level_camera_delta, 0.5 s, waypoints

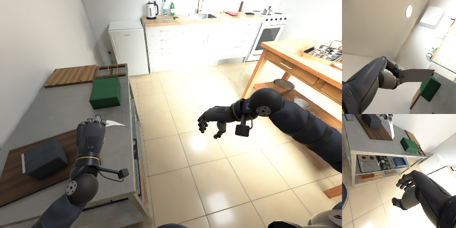R 146 430 320, 0 100 0, -81 0 58, 35, tips 15 22 124, 21 71 125, 4 72 125, -12 73 121, -27 74 109. L -263 393 333, -38 40 83, -26 82 -51, 0, tips 15 -41 125, 24 -53 126, 6 -52 125, -10 -42 60, -21 -40 54. Base. Head -9 46. Camera 610, 0 72 70, 100 0 0

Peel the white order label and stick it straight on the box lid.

R500500500500500500499t500500500i500500500m500500500l500500500 L530499511500498500500t499496498i500502499m500504498r500500501l500500500 B500500500 E501500
